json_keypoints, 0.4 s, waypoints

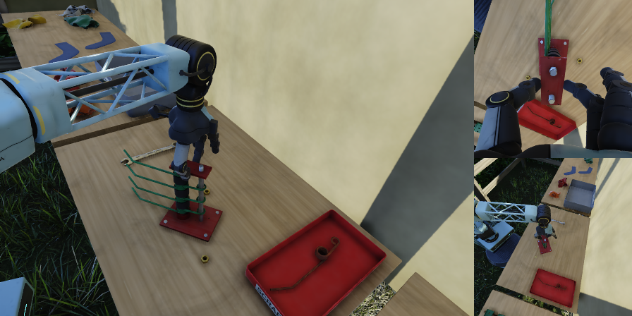R 642 252 225, 0 0 -100, 61 79 0, 39, tips 0 -34 175, 30 96 176, 0 28 177, -30 95 176. Base. Camera 535 -294 716, 30 71 -64, 94 -33 9
{"arm": {"points": [642.8, 251.5, 345.1, 624.6, 228.7, 225.1, 660.3, 275.2, 225.1], "thumb": [0.0, -33.5, 175.2], "index": [30.3, 96.0, 175.9], "middle": [0.0, 28.3, 177.2], "ring": [-30.3, 94.6, 176.3]}, "base": [0.0, 0.0, 0.000]}

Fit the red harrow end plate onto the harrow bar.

{"arm": {"points": [642.1, 251.2, 342.0, 622.1, 225.1, 221.7, 663.4, 278.8, 222.3], "thumb": [0.0, -40.1, 175.3], "index": [30.3, 101.8, 173.3], "middle": [0.0, 35.1, 177.5], "ring": [-30.3, 99.6, 173.7]}}
